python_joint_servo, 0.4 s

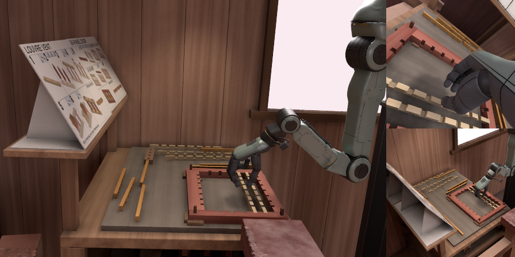R joints -13 -7 135 -17 -93 17, 483 49 82, 1 -4 -100, 98 -20 2, 21, tips 19 36 149, 31 76 150, 8 75 150, -13 49 75. Torso joints 602. Base. Camera 764 1267 592, -8 -96 -26, -100 7 5
arm.servo_j([-0.227, -0.115, 2.355, -0.288, -1.625, 0.305])
arm.gripper.move(0.021)
arm.move_thumb(0.019, 0.036, 0.149)
arm.move_index(0.031, 0.076, 0.150)
arm.move_middle(0.008, 0.075, 0.150)
arm.move_ring(-0.013, 0.049, 0.075)
torso.move(0.602)
base.move(0.000, 0.000, 0.000)

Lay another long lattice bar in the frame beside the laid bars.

arm.servo_j([-0.042, -0.071, 2.312, -0.344, -1.655, 0.392])
arm.gripper.move(0.020)
arm.move_thumb(0.019, 0.035, 0.149)
arm.move_middle(0.008, 0.076, 0.150)
arm.move_ring(-0.013, 0.048, 0.079)
